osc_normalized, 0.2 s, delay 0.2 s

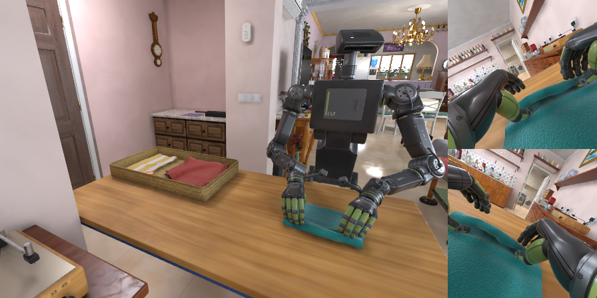R 589 -86 825, 48 24 -84, 87 -4 49, 14, tips 15 33 124, 21 63 125, 4 62 125, -12 57 122, -27 59 109. L 605 43 838, 58 -34 -74, -76 11 -64, 48, tips 15 -14 124, 21 -77 125, 4 -77 125, -12 -78 122, -28 -80 109. Base. Camera 1284 -21 1295, -85 -44 -31, -46 89 -1

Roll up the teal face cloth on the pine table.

[0.000, 0.000, 0.000, 0.000, 0.000, 0.000, 0.70, 0.000, 0.000, 0.000, 0.000, 0.000, 0.000, 0.000, 0.000, 0.000, 0.000, 0.000, 0.000, 0.000, 0.000, 0.000, 0.001, 0.007, 0.003, 0.010, 0.082, 0.002, 0.04, 0.000, -0.011, 0.000, 0.000, 0.000, 0.000, 0.000, 0.000, 0.000, 0.000, 0.000, 0.000, 0.000, 0.000, 0.000, 0.000, 0.000, 0.000]
